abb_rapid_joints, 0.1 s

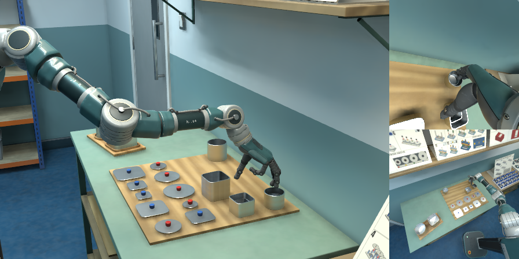R joints -36 48 63 59 38 -59 37, 92 -815 915, 8 10 -99, -8 -99 -11, 96, tips 15 -12 123, 21 106 124, 4 95 126, -13 106 122, -15 27 74. Torso joints 825. Base. Camera -1221 -682 1510, 95 4 -32, 3 -100 -2
MoveAbsJ [-35.6,48.4,63.3,58.6,37.8,-59.4,36.9], vmax, fine, tool0;
g_MoveTo 96.0;
Set_thumb [15.3,-12.1,123.0];
Set_index [21.5,105.9,124.1];
Set_middle [4.2,95.2,125.6];
Set_ring [-12.7,106.4,121.8];
Set_little [-15.4,27.1,73.8];
Set_torso [824.7];
Set_base [0.0,0.0,0.0];

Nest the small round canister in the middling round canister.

MoveAbsJ [-35.3,48.3,63.0,58.3,37.7,-59.1,36.9], vmax, fine, tool0;
Set_thumb [15.3,-12.2,123.3];
Set_index [21.4,105.9,124.5];
Set_middle [4.1,95.7,125.9];
Set_ring [-12.7,106.6,121.7];
Set_little [-16.3,28.1,71.8];
Set_base [0.1,0.0,0.0];
